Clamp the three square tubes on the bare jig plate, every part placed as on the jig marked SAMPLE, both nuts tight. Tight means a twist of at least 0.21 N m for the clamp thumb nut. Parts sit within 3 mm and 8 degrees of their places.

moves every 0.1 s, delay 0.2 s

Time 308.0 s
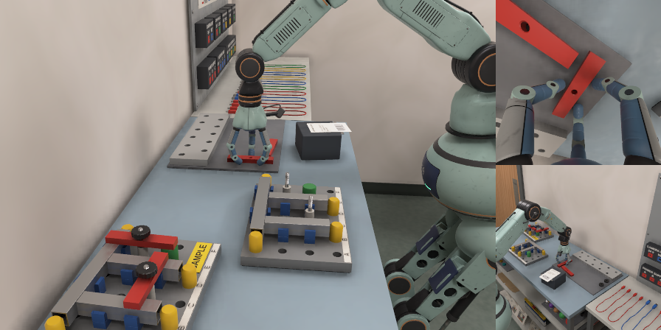C525 R502624539500600499489499401047t500469646i528516647m473516647e571509540

hold
Rt500505500i495497500m505497500
Rt500505500i495497500m505497500
Rt500499500i495497500m505497500
Rt500499500i494497500m505497500
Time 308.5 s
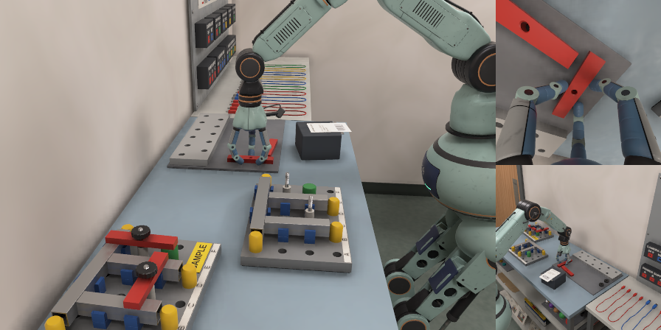C525 R503624539500600499489499401039t500473647i524514647m476514647e571509540

Ri493496499m500500499
R499501501i493496499
Ri493496499m498501500
Ri494496499
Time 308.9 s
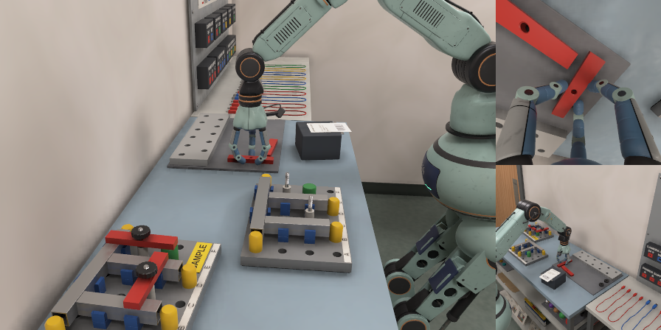C525 R503624539500600499489499401033t500473647i520511648m480512647e571509540

Rt500503499i496497498m503498499
Rt500507498i493495496m508495497
Rt500509497i491494495m510494496
R500498500i493494496m507495497
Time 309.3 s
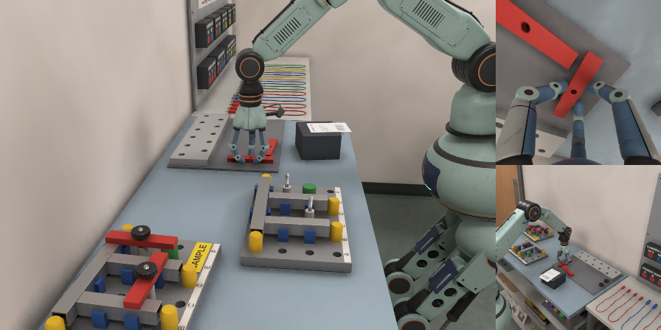C525 R503624539500600499489499401030t500473647i516510647m480512646e571509540

R500495500t500510497i494493497
R500492499i496493497m501496499
R500489498t500509497i497492497
R502485493
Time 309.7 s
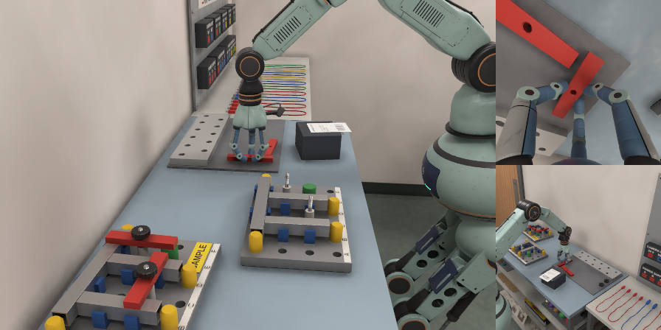C525 R503623539500600499489499401023t500474647i512510646m486510645e572508540

R504483488
R507482480501500500500i493494496m504496498
R509481473
R511481464501500500500
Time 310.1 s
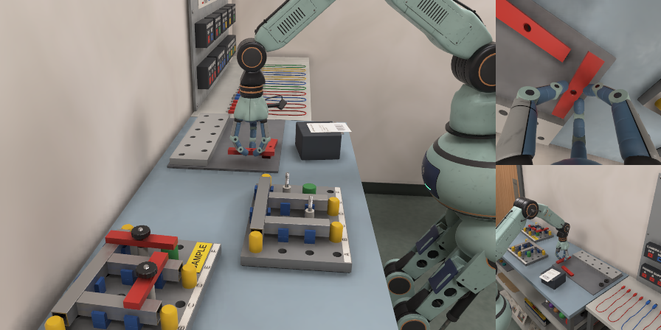C525 R503617536500600499489499401024t500474647i513509646m485510645e574504539

R513482457
R514483454501500500500i496493497
R515485454
R515488454501500499500
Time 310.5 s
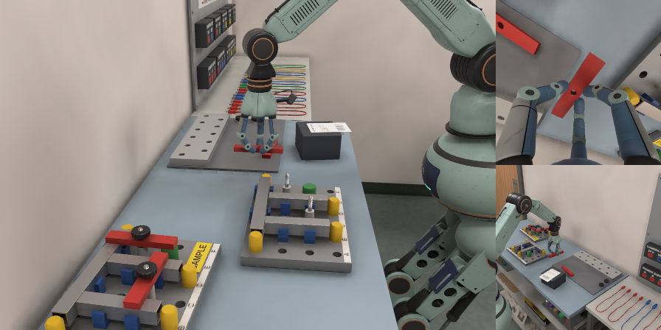C525 R508609521500600501489501401022t500474647i510510645m486510644e580499532

R514489454
R514490453501500499500
R515491453
R514494458501499500500i497492497
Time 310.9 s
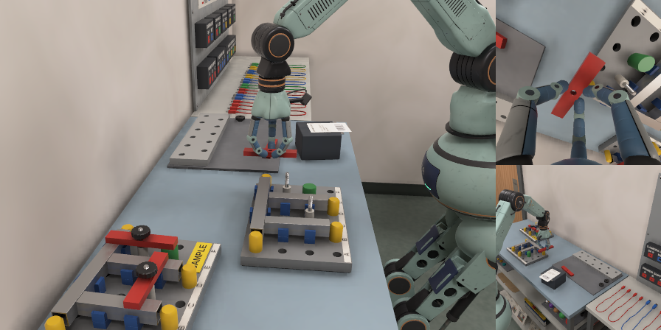C525 R515603499500600503489503401022t500474647i511510645m486510644e584496524

R512495464
R509498472
R506499479
R504501488
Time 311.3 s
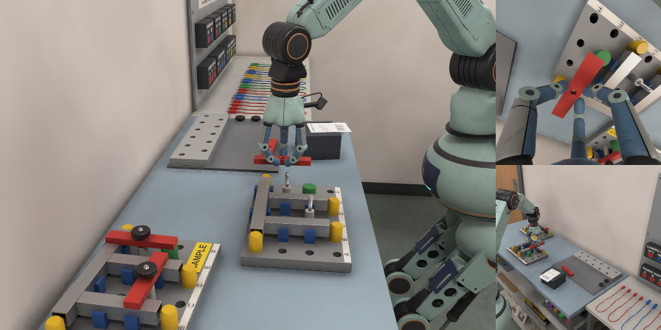C525 R520601483500600505490504401022t500474647i511510645m486510644e587495515

R502502494
R501503498
hold
hold
